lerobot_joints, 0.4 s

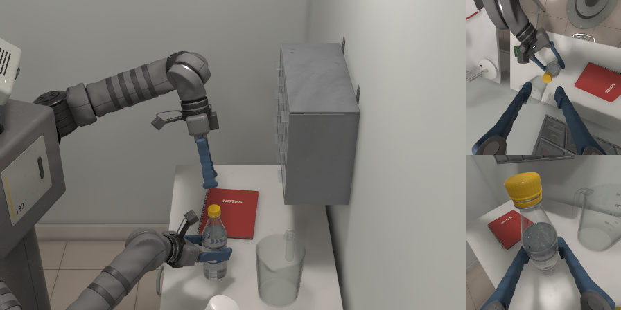R joints 63 29 -70 109 -136 51 0, 555 106 89, 37 78 -51, 90 -43 0, 56. L joints 106 36 -73 99 -122 119 -130, 539 113 299, 27 -20 -94, -37 88 -29, 52. Camera 1057 -1163 1299, -28 78 -56, 94 34 0
{"right_j1.pos": 63.0, "right_j2.pos": 29.1, "right_j3.pos": -70.4, "right_j4.pos": 109.2, "right_j5.pos": -136.0, "right_j6.pos": 51.1, "right_j7.pos": 0.0, "right_grip.pos": 45, "left_j1.pos": 106.4, "left_j2.pos": 36.1, "left_j3.pos": -73.0, "left_j4.pos": 99.3, "left_j5.pos": -122.1, "left_j6.pos": 119.5, "left_j7.pos": -130.2, "left_grip.pos": 42}

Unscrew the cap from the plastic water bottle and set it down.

{"right_j1.pos": 63.1, "right_j2.pos": 29.1, "right_j3.pos": -70.4, "right_j4.pos": 109.3, "right_j5.pos": -136.0, "right_j6.pos": 51.1, "right_j7.pos": 0.0, "right_grip.pos": 38, "left_j1.pos": 111.1, "left_j2.pos": 24.8, "left_j3.pos": -88.7, "left_j4.pos": 81.9, "left_j5.pos": -117.6, "left_j6.pos": 127.6, "left_j7.pos": -158.0, "left_grip.pos": 42}
